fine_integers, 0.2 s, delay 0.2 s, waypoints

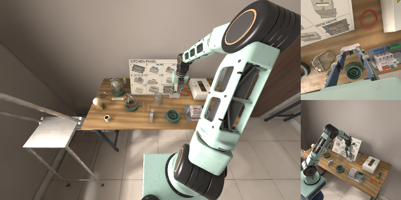R 545 -63 125, 8 -2 -100, -3 -100 2, 43. Base. Head 0 50. Camera -2 135 686, 64 0 -77, 0 -100 0
54512,-6265,12494,31154,-450,1236,4349,0,0,0,-8,8781

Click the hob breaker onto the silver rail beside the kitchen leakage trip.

53242,-8587,17242,30324,3680,2950,3509,3,11,-3,-3,8778
